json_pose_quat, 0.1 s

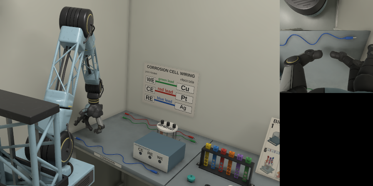R 565 167 880, -1 1 -100, 23 97 1, 21, tips 0 -23 158, 30 124 157, 0 21 160, -30 124 157. Base. Camera -601 -666 1597, 86 40 -31, 44 -90 5
{"arm": {"position": [0.565, 0.167, 0.880], "rotation": [0.006, -0.118, -0.993, -0.006], "gripper": 0.021, "thumb": [0.000, -0.023, 0.158], "index": [0.030, 0.124, 0.157], "middle": [0.000, 0.021, 0.160], "ring": [-0.030, 0.124, 0.157]}, "base": [0.000, 0.000, 0.000]}

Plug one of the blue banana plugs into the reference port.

{"arm": {"position": [0.564, 0.179, 0.881], "rotation": [0.014, 0.000, -1.000, -0.009], "gripper": 0.020, "middle": [0.000, 0.021, 0.161]}}
